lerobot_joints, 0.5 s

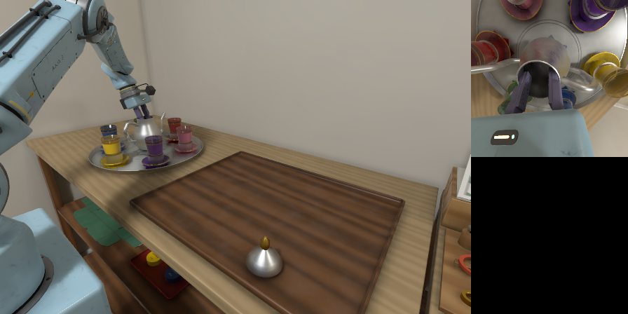R joints -32 51 22 70 -63 86 -81, 552 376 124, 16 -30 -94, -88 -48 1, 30. Torso joints 485. Base. Camera 104 -438 346, 70 60 -39, 65 -76 0
{"j1.pos": -31.8, "j2.pos": 51.0, "j3.pos": 22.3, "j4.pos": 70.4, "j5.pos": -63.3, "j6.pos": 86.5, "j7.pos": -81.1, "grip.pos": 42, "t1.pos": 484.6, "forward.pos": 0.0, "left.pos": 0.0, "turn_left.pos": 0.0}

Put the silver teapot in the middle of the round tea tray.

{"j1.pos": -32.5, "j2.pos": 52.9, "j3.pos": 21.6, "j4.pos": 68.2, "j5.pos": -63.0, "j6.pos": 89.1, "j7.pos": -81.4, "grip.pos": 47, "t1.pos": 484.7, "forward.pos": 0.1, "left.pos": -0.1, "turn_left.pos": 0.0}
